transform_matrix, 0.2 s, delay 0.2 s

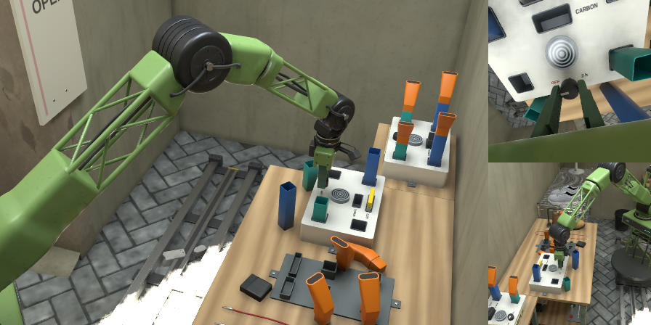R 1007 104 98, 0 0 -100, -72 -69 0, 29. Base. Camera 239 -874 1049, 38 72 -58, 89 -46 1
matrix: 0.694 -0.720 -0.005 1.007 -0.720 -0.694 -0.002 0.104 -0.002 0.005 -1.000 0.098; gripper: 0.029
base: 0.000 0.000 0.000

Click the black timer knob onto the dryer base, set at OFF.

matrix: 0.694 -0.720 -0.004 1.007 -0.720 -0.694 -0.002 0.104 -0.001 0.004 -1.000 0.093; gripper: 0.017
